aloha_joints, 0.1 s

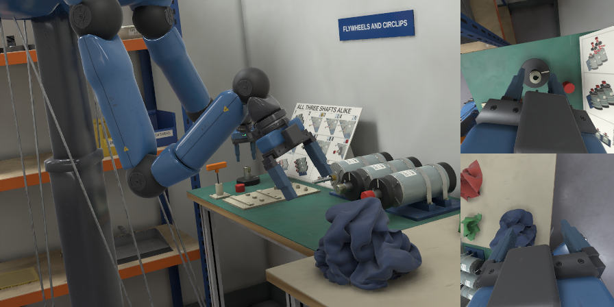R joints 12 6 125 0 -105 33, 506 -306 260, 43 -9 -90, -65 -72 -24, 94. L joints 75 31 60 -10 -74 32, 199 809 106, -8 33 -94, 96 26 1, 50. Torso joints 753. Camera 595 -1547 562, -19 97 -18, 98 17 -11
[1.311, 0.544, 1.051, -0.174, -1.292, 0.550, 0.53, 0.210, 0.102, 2.186, 0.000, -1.832, 0.572, 1.00, 0.753]

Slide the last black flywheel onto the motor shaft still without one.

[1.312, 0.548, 1.013, -0.179, -1.256, 0.559, 0.53, 0.209, 0.101, 2.186, -0.001, -1.832, 0.572, 1.00, 0.753]
